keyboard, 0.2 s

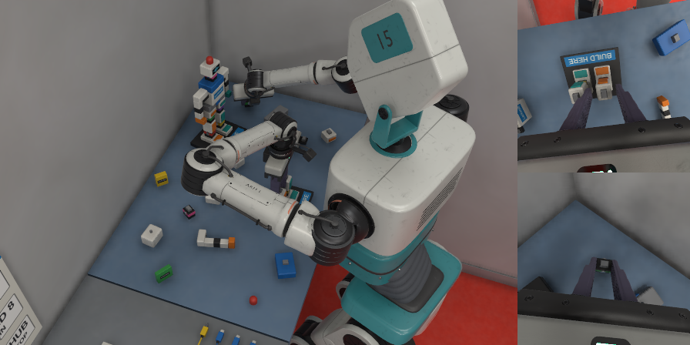R -27 1354 1529, -11 81 58, 98 0 19, 29. L 65 1290 1069, 0 100 0, -34 0 -94, 50. Base. Camera 1389, 0 75 66, 100 -1 0

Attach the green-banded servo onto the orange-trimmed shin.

R> r19 s13 q7 x10 L> a3 r24 w1
